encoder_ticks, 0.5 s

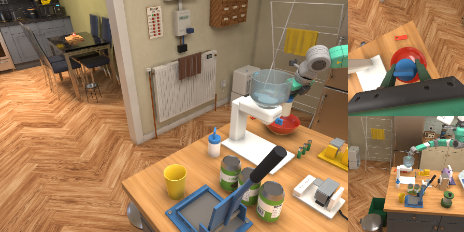R joints 61 72 -100 89 -127 63 50, 594 -154 158, 41 -9 -91, -22 -98 0, 47. Torso joints 536. Base. Camera 160 761 640, 70 -51 -51, -61 -79 -5
2743,2867,909,3058,602,2763,2614,47,536,0,0,2048

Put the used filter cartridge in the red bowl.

2738,2854,902,3045,588,2754,2621,37,536,0,0,2048
